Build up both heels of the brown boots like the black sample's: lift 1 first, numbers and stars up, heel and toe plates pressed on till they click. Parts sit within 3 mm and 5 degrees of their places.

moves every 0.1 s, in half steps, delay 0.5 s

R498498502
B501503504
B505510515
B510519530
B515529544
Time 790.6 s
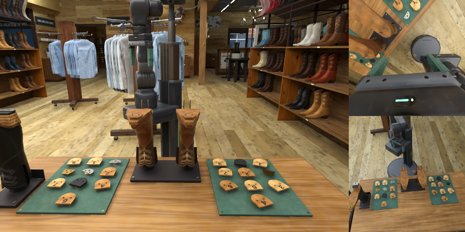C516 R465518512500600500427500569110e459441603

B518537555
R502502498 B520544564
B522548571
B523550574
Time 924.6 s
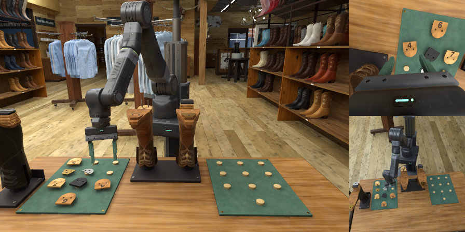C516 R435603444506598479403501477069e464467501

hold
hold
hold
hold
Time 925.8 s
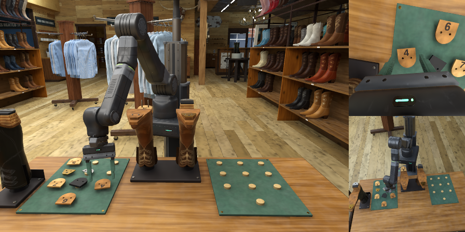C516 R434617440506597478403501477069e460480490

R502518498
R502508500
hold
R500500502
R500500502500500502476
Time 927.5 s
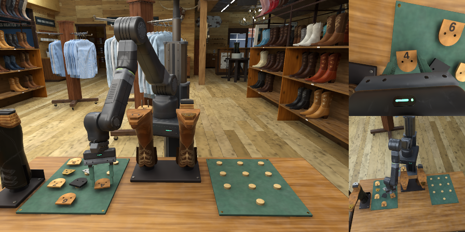C516 R434621439505597478403500477055e460483488

R515402535500508500500
R517404537502510500500
R519404539502510500500
R521406541500510500500
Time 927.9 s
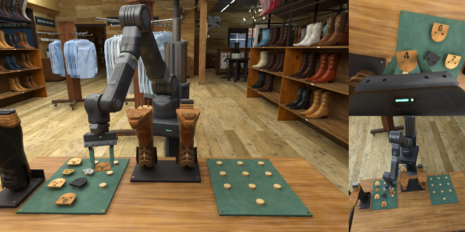C516 R435603443505597478402500479055e463471497

R523406540500512500500
R527408540500512500500
R531408540500512500500
R539412541502512500500
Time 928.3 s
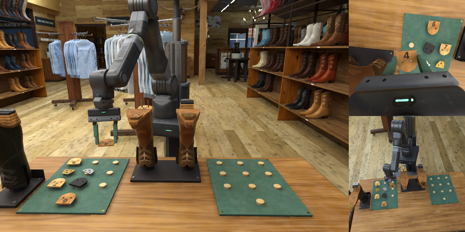C516 R438582450503597478401500485055e469457513

R549418543502510498500
R559434546500508498500
R572454551500506500500
R578476551500504500500
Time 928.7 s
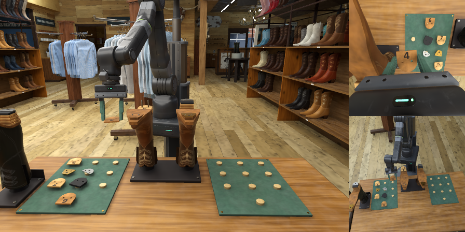C516 R444562459501597477400500493055e477447532

R574496547
R559508538
R542510527
R525506516
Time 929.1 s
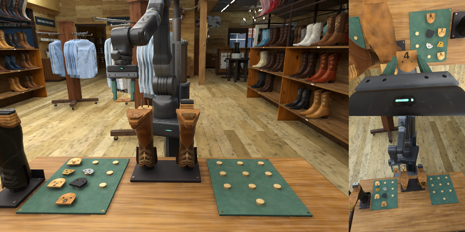C516 R455546468500597477400500501055e484441552

hold
hold
R500500500
hold
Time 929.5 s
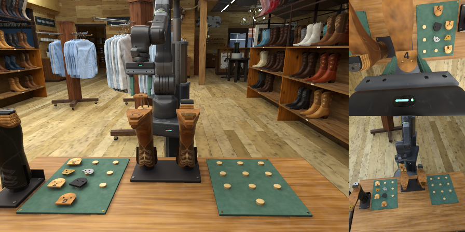C516 R469545477499597477400500502055e488440566

R500506500
R500516500500500502500
R500522500
R500522500
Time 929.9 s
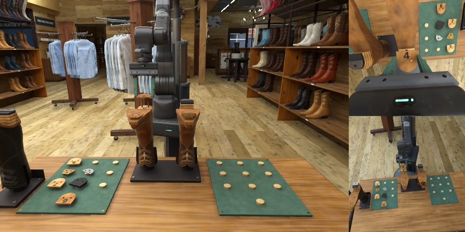C516 R471546478500597477400500502055e488440568

R500516502
hold
hold
hold
R500512500
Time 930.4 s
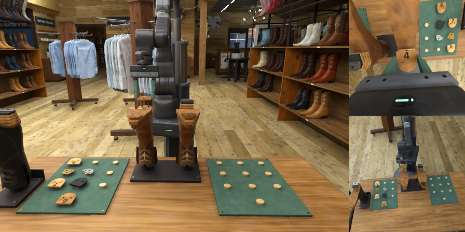C516 R471549478499597478400499502055e488440566

R500526500
R500528500
R500522502500500500511
hold
hold
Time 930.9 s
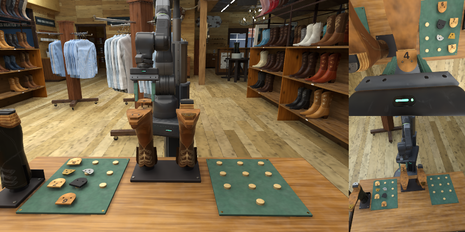C516 R471551478499597477400499502055e488440565

R500500500
hold
hold
R500494502
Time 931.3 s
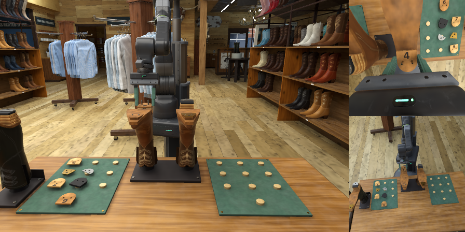C516 R471556478499597478400499502055e488440561

R500472502
R496448500
R480436501
R458442503502500500500
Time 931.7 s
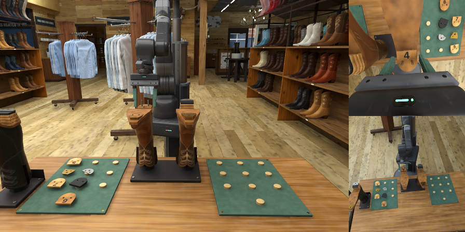C516 R471557478499597477400499502066e488440560

R428468505504498500500
R404500505504498500500
R396530506506498500500
R400550507508496499500
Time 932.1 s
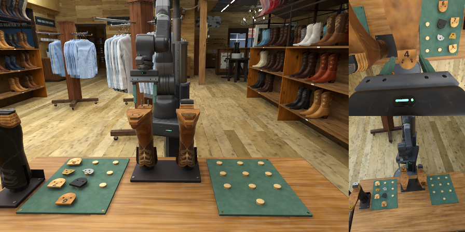C516 R471551478499597477400499502066e488440565

R408566509510494499500
R416576508510494499500
R422584508510496499500
R426588509508496501500
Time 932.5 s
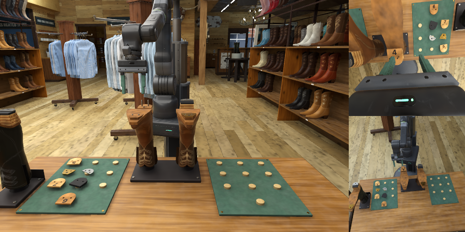C516 R457544479500598479400500501066e487440565

R428588509508494501500
R430586507508494499500
R430586507508496499500
R430586509508496499500
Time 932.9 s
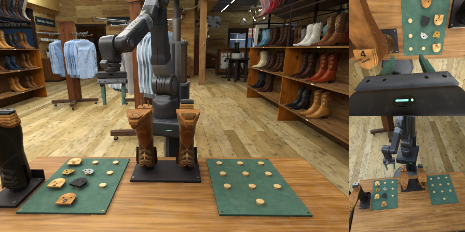C516 R437557481502599485400501497066e479442549

R430586509506496500500
R430586507506498500500
R430586507504498502500
R430584507502498502500
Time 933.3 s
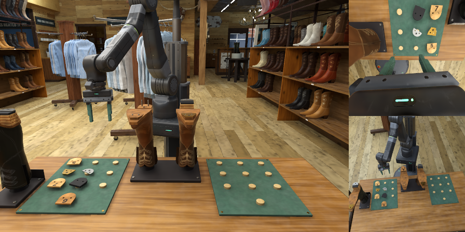C516 R422575482503600492400503493066e465449531

R434578507
R442570506
R456556503
R470538502
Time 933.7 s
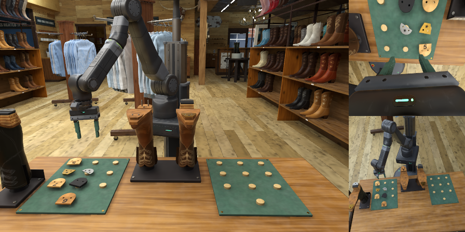C516 R406594484505600497401505491066e449461518

R486518501
R496504502
R500498502500500500500
hold
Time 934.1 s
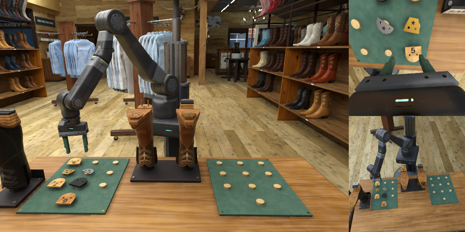C516 R392611485505600499401505490066e434475510

hold
R504510502502502506500
R506522502503502510500
R506524500
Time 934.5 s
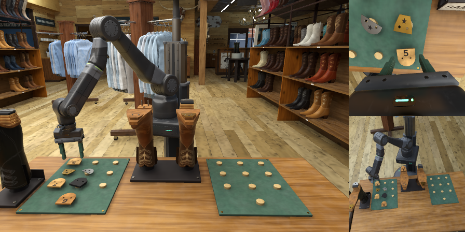C516 R388617485504600498401504490066e430480509

R504518500
R502510502
hold
hold
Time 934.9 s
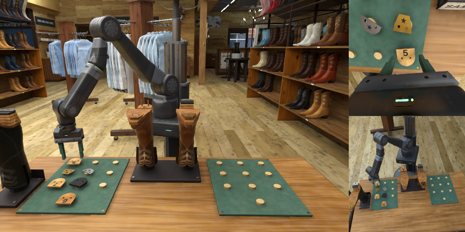C516 R388618485503600499401503490066e430480508

R502498500500500500478
hold
hold
hold
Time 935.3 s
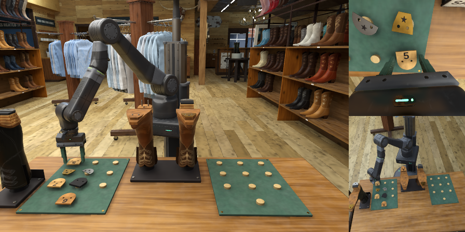C516 R388622485500600500400500491066e429483506

hold
hold
R502494502
R502476502
R506454500
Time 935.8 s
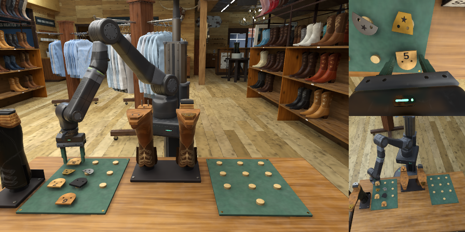C516 R388622485501600500400501491066e429483506

R522430498
R542414499
R556410496500502500500
R566414495502504500500
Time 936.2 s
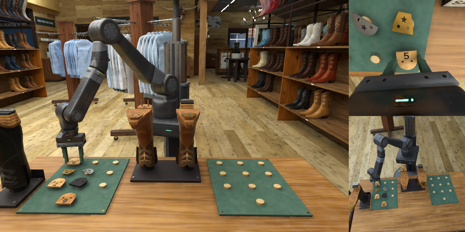C516 R388622485501600500400501491054e429483506

R570416495
R570418495500502500500
R570418495500504500500
R572420495500504498500
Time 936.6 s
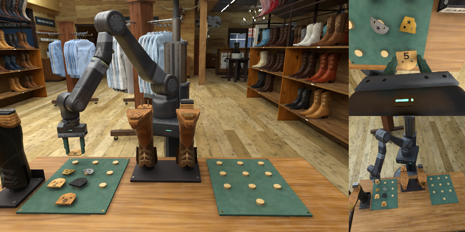C516 R393609485500600500400500491054e437473511

R574420495500504498500
R574422497500506500500
R574422497500506500500
R574422495500504498500
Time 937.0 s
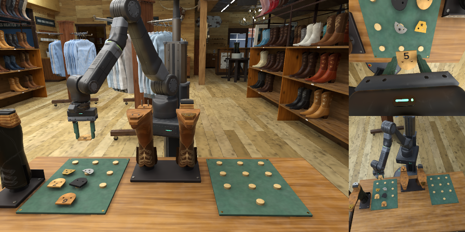C516 R407591483500600500400500493054e452459519

R574422495500504498500
R574424495
R578428494500504500500
R582432494
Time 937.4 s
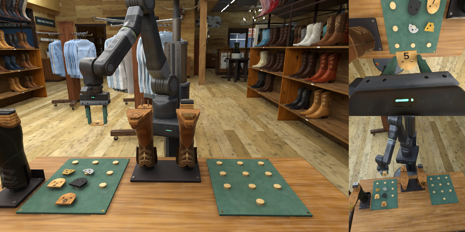C516 R422574482500600500400500497054e467449530

R590444493500502498500
R594462493500502498500
R590484494
R582500494
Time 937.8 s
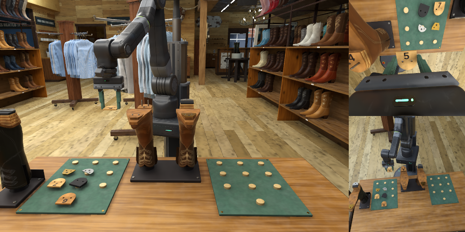C516 R438557481500600500400500500054e478443544

R564508493
R544508495
R522506498
hold
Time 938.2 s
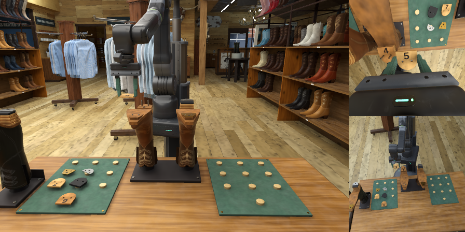C516 R457545480499600500400499502054e485441555

hold
hold
hold
hold
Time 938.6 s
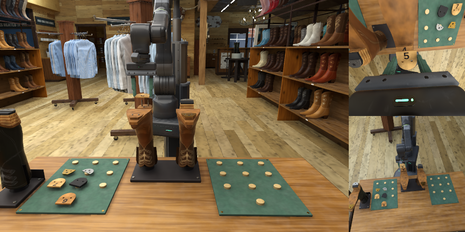C516 R471546478500600500400500502054e488440556

R498500500
hold
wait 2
R500512502
R500522502502500498500
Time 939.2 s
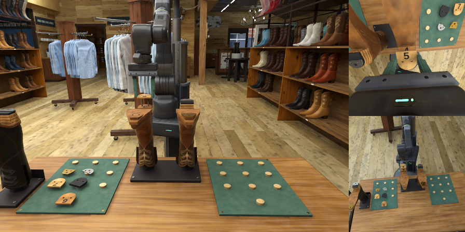C516 R471546478500600500400500502054e488440556

R500522500
R500516500
R500510502
hold
hold
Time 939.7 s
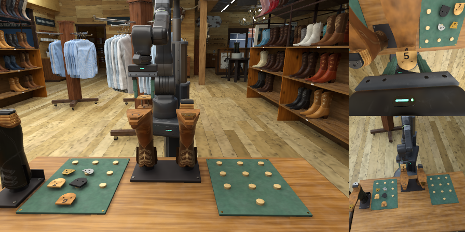C516 R471548479500600500400500502054e488440556

hold
R500510500
R500522500
R500524500
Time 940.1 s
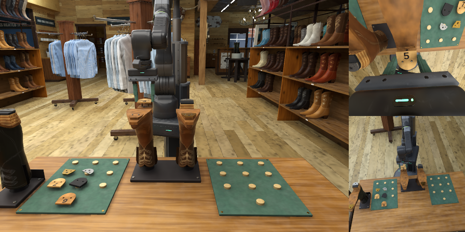C516 R471551478501600501400501502054e488441553

R500518502500500500511
hold
R500502502
hold
hold
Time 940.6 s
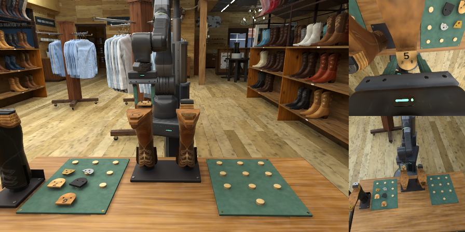C516 R471554478501600501400501502054e488441551

hold
R500496500
R500472500
R496448498
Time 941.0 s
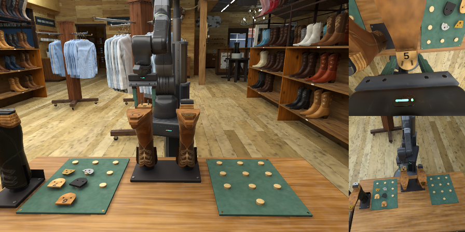C516 R471556478501600501400501502065e488441550

R479440487
R458452473
R433478457500500500500
R414506448
R408530445498500502500
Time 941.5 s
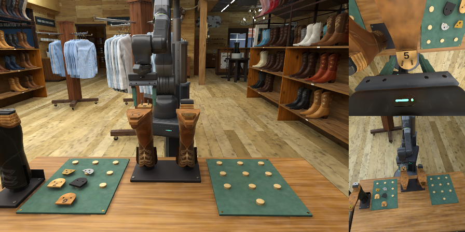C516 R471554478501600501400501502065e488441551

R414548446496500502500
R424562447
R434572447
R442580444496498502500
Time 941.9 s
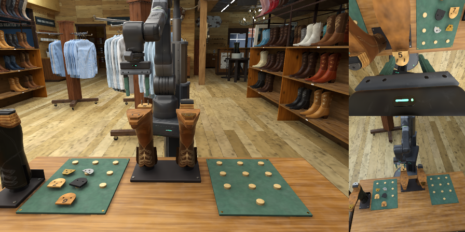C516 R463544473501600501400501502065e486441550

R450584443
R454586443
R454586443496500502500
R456586441
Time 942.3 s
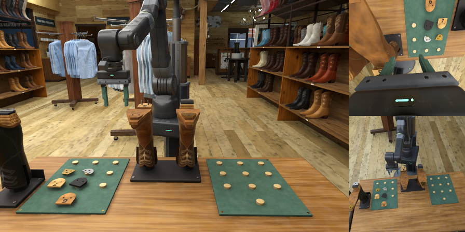C516 R445554461501600499400501502065e479447533

R456584441
R456586443
R458586443496500502500
R458586443
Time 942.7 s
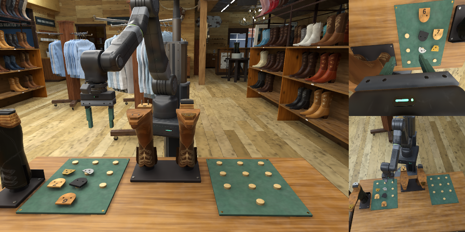C516 R433571449500600498400500501065e470457514

R458586443
R460582445
R466572450
R473554462
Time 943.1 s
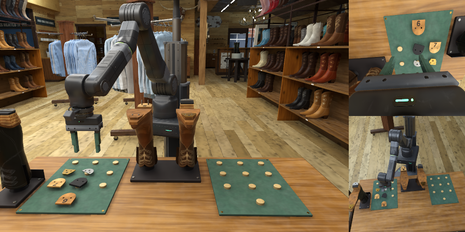C516 R423590436500600497400500501065e462471498

R482538475
R491520487
hold
hold
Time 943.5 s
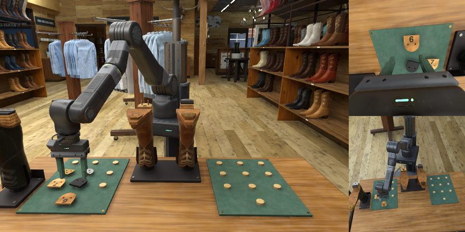C516 R414608424499600496400499501065e455490485

hold
hold
hold
R502496502
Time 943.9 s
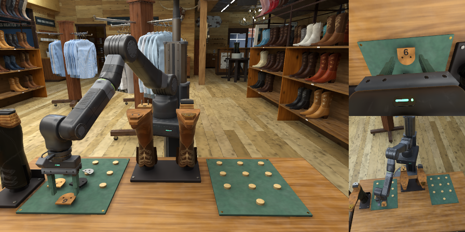C516 R409617418499600496400499501065e451500480

hold
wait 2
R504512500504502498500
R504524500508506497500
R502528500
